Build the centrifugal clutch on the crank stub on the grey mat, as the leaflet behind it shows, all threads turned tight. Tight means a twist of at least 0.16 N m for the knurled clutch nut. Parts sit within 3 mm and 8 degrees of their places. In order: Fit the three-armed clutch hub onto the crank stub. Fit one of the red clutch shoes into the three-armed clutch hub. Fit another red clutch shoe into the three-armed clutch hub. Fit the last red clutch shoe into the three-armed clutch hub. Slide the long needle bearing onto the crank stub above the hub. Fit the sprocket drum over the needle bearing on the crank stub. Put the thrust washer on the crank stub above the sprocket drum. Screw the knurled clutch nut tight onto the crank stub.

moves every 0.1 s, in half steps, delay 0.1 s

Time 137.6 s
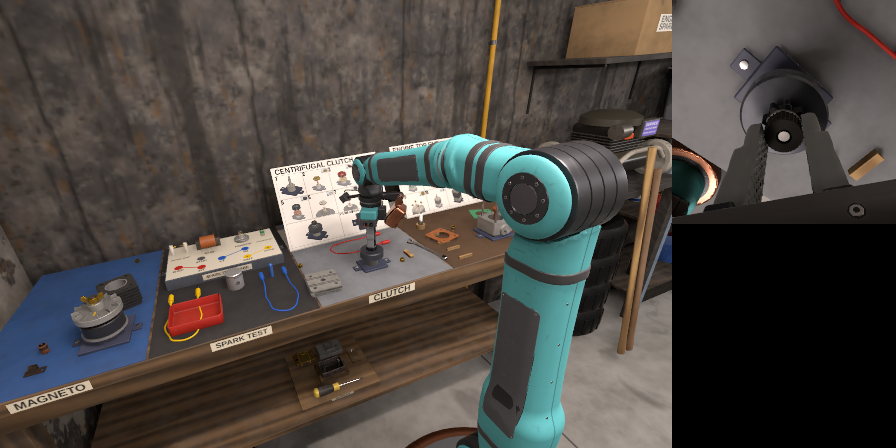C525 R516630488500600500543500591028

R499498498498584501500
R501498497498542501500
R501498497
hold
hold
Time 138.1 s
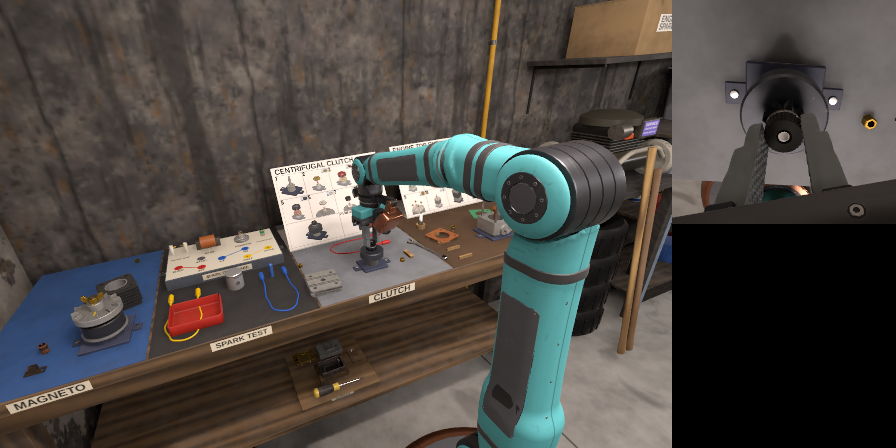C525 R516630488500600500578500562027

R501498497500502500540
R501496497500502500540
R501496497500502500540
R500496500500502500521
hold
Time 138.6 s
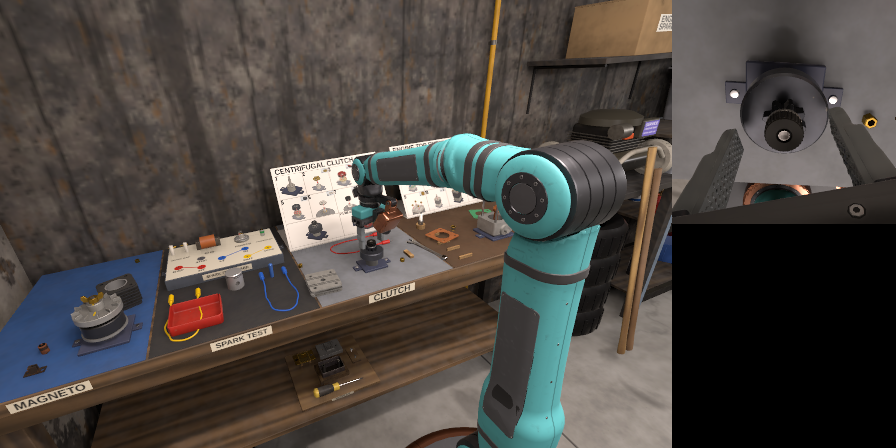C525 R516630488500600500579500562080

hold
R501490497
R501476497
R501452497
R501424497
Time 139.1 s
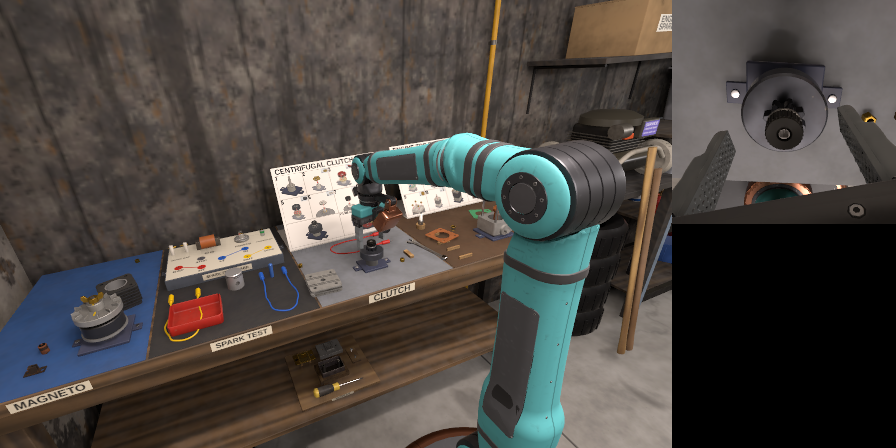C525 R516627488500600499579500561080

R502404499
R502394499
R502400499
R499412498
R499438498
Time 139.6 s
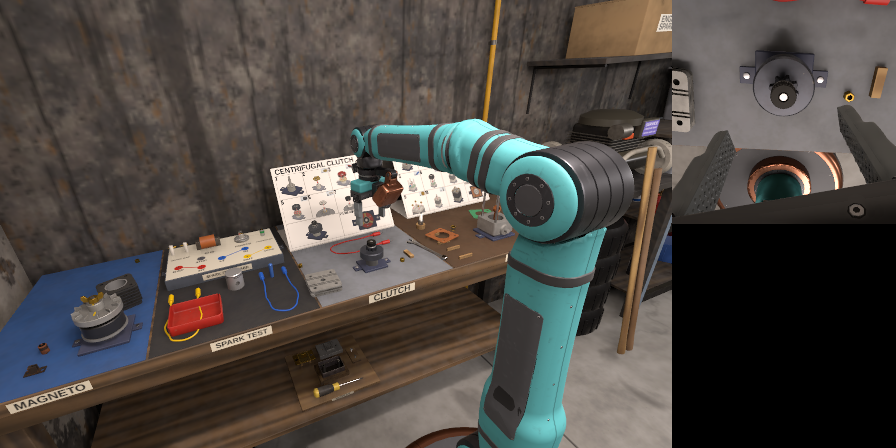C525 R516606488500600500579500561080

R499466498
hold
hold
hold
hold
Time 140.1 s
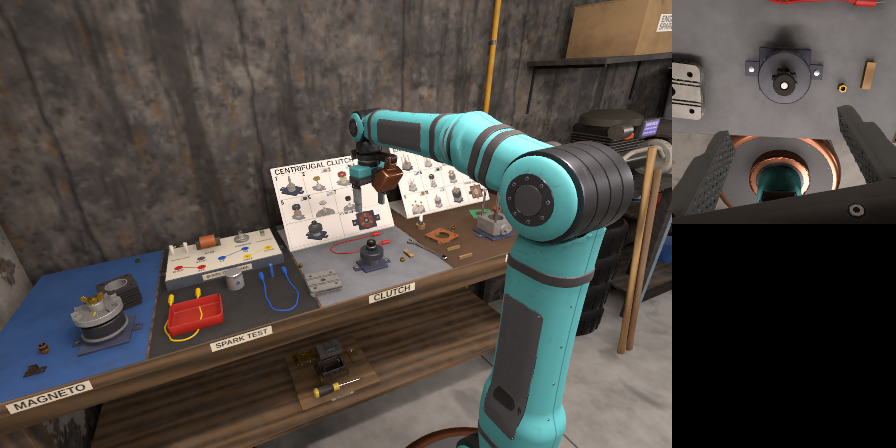C525 R516600488500600499579500561080

hold
hold
hold
hold
hold
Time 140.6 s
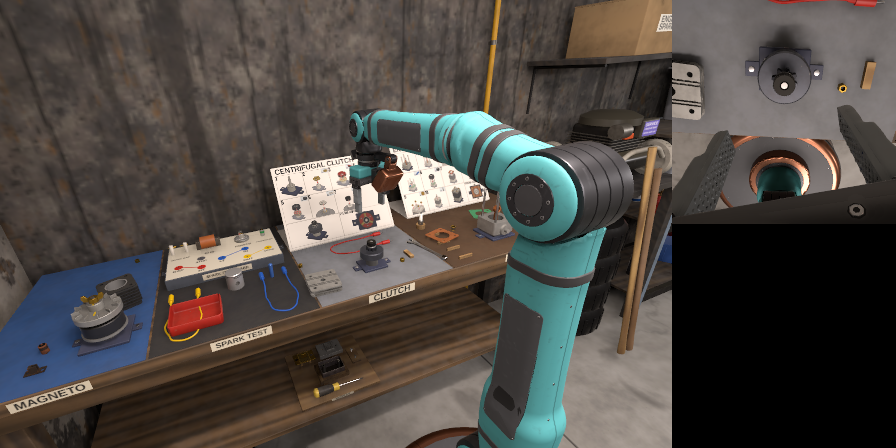C525 R516600488500600499579500561080

done
